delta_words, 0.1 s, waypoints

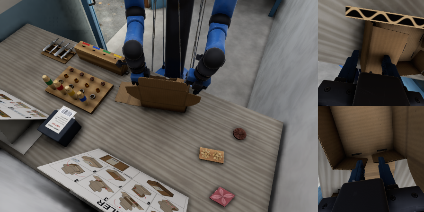R -86 696 520, 8 100 -3, -15 -1 -99, 32. L 129 681 484, -27 96 5, -94 -28 18, 51. Base. Camera 770, -1 86 51, 100 1 0

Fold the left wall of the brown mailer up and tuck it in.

R down 11 near 2 tipaway 0 close 8 L left 5 down 7 near 1 tipnear 4 ccw 1 tipleft 1 close 5 B500501500
